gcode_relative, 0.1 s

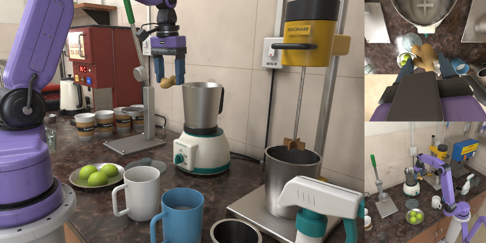R 424 -209 1142, 8 -5 -100, -56 -83 0, 65. Camera -382 -278 1236, 96 4 -27, 4 -100 1

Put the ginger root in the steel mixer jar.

G91 G1 X18.0 Y-16.8 Z2.3 A-0.2 B-0.3 C0.9 S54.9
